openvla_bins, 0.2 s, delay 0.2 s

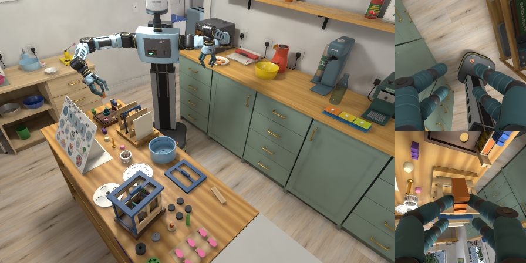R -617 -258 1619, 55 73 41, 39 -66 64, 13, tips 19 -15 131, 19 15 133, -19 25 131, -19 -25 131. L 66 -448 1660, -4 77 63, -94 19 -28, 33, tips 19 25 131, 19 -25 131, -19 -26 131, -19 26 131. Base. Camera 1100, 4 -77 -63

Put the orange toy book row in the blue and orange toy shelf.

128 128 128 128 128 128 0 128 128 128 128 128 128 128 128 128 128 128 128 129 128 128 128 128 128 77 128 128 128 128 128 128 128 128 128 128 128 128 142 147 111
